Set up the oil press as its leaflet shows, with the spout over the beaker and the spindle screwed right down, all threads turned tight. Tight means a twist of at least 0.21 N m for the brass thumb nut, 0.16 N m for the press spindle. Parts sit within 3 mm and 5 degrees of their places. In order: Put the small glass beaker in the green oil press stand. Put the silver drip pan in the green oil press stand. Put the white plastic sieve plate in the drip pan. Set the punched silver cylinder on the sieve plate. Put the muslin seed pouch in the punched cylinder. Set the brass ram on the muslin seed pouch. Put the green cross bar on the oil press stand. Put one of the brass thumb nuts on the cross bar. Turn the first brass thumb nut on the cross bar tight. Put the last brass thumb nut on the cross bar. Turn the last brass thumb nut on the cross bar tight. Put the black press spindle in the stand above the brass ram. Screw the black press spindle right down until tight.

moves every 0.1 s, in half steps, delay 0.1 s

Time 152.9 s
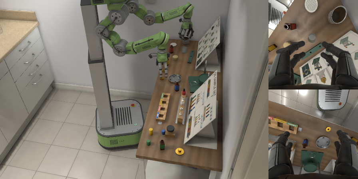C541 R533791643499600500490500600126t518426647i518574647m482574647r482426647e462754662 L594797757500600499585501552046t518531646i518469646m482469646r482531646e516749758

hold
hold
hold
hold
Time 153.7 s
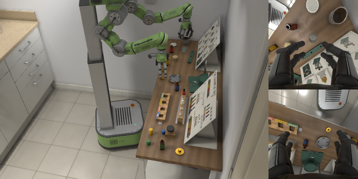C541 R532791642500600500490500600126t518426647i518574647m482574647r482426647e463755662 L593796756500600500585500552046t518531646i518469646m482469646r482531646e517748758

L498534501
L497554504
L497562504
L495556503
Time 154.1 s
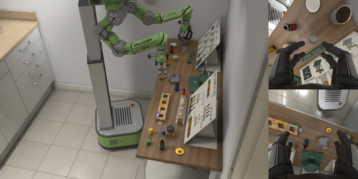C541 R532791641500600500490500600126t518426647i518574647m482574647r482426647e463755662 L593805756499600500585501552046t518531646i518469646m482469646r482531646e516749758

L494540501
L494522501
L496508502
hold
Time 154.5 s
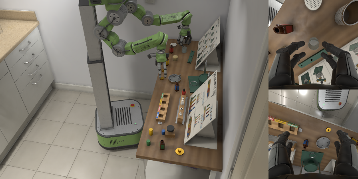C541 R532791642500600500490500600126t518426647i518574647m482574647r482426647e463755662 L592813756500600500585500552046t518531646i518469646m482469646r482531646e515750758

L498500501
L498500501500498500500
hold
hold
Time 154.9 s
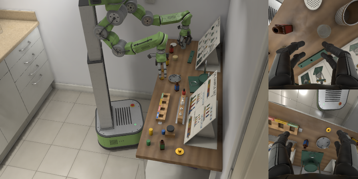C541 R532791642500600500490500600126t518426647i518574647m482574647r482426647e463755662 L592813756500600500585500553046t518531646i518469646m482469646r482531646e515750758

hold
L497496504500486500500
L498496510500468500500
L499496516500448500500
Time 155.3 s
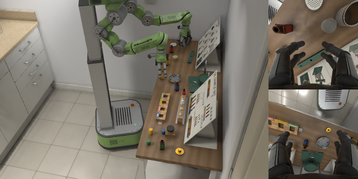C541 R532791641500600500490500600126t518426647i518574647m482574647r482426647e463755662 L592813757500600500578500562046t518531646i518469646m482469646r482531646e515750759

L498496519500434500500
L500494522500424500500
L499494525500418500500
L499494525500416500500
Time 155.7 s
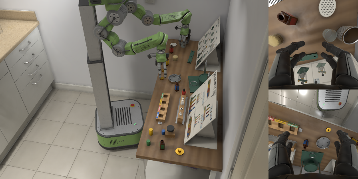C541 R532791642500600500490500600126t518426647i518574647m482574647r482426647e463755662 L593812762500600500535500594046t518531646i518469646m482469646r482531646e516750761

L498494523500416500500
L501494524500416500500
L499494525500416500500
L500494522500420500500
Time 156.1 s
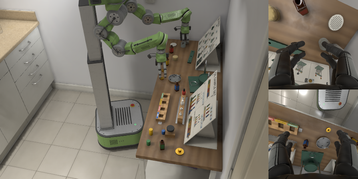C541 R532791642500600500490500600126t518426647i518574647m482574647r482426647e463755662 L593811767500600500473500596046t518531646i518469646m482469646r482531646e516749763

L499496521500426500500
L499504516500444500500
L499512512500464500500
L498510505502482499500
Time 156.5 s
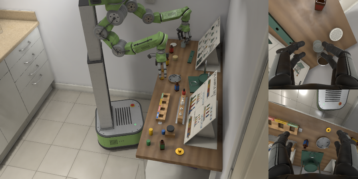C541 R532791642500600500490500600126t518426647i518574647m482574647r482426647e463755662 L593812770500600500437500578046t518531646i518469646m482469646r482531646e517748765

L496504502
L497500499
hold
hold
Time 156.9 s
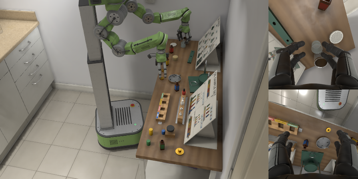C541 R532791642500600500490500600126t518426647i518574647m482574647r482426647e463755662 L593813771500600500433500574046t518531646i518469646m482469646r482531646e516749765

hold
L499506512499482498500
L499514521499464498500
L500526527498456501500
L502536526500456500500
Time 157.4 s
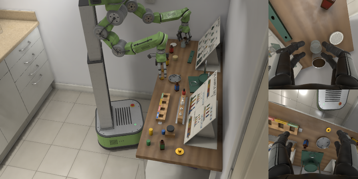C541 R532791642500600500490500600126t518426647i518574647m482574647r482426647e463755662 L594815773500600500422500562046t518531646i518469646m482469646r482531646e517748766

L499540516500472500500
L498536505
L498520501
L497508499
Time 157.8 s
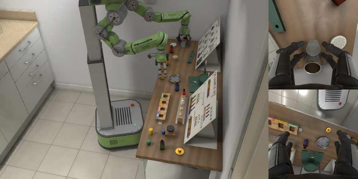C541 R532791642500600500490500600126t518426647i518574647m482574647r482426647e463755662 L594824776499600500412500548046t518531646i518469646m482469646r482531646e519745768

hold
hold
hold
Lt500495500i500505500m500505500r500495500
hold
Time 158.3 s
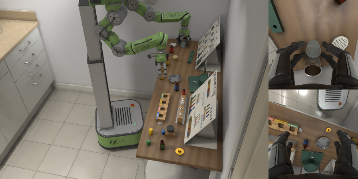C541 R532791642500600500490500600126t518426647i518574647m482574647r482426647e463755662 L594824776500600500412500548046t518531646i518469646m482469646r482531646e519745768

hold
Lt500495500i500505500m500505500r500495500
Li500505500m500505500r500496500
Lt500495500r500495500
